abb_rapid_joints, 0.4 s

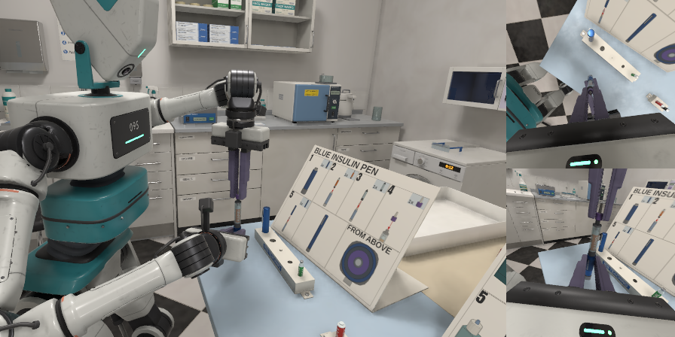R joints 17 45 -27 114 -78 54 -55, 420 -47 91, 16 93 -32, 98 -17 0, 19. L joints 106 5 -86 83 106 -97 151, 422 -40 198, 0 -1 -100, 95 -31 0, 12. Torso joints 352. Base. Camera 521 -762 489, -9 95 -30, 99 10 4
T_ROB_R: MoveAbsJ [17.1,44.6,-26.9,114.4,-77.8,53.7,-55.2], vmax, fine, tool0;
T_ROB_R: g_MoveTo 18.7;
T_ROB_L: MoveAbsJ [106.2,5.3,-86.1,82.9,105.8,-96.8,150.9], vmax, fine, tool0;
T_ROB_L: g_MoveTo 12.0;
Set_torso [351.9];
Set_base [0.0,0.0,0.0];

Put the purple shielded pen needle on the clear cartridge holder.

T_ROB_R: g_MoveTo 0.0;
T_ROB_L: MoveAbsJ [105.8,5.4,-86.3,83.3,105.5,-96.5,151.1], vmax, fine, tool0;
T_ROB_L: g_MoveTo 7.5;
Set_base [-0.1,-0.1,0.0];
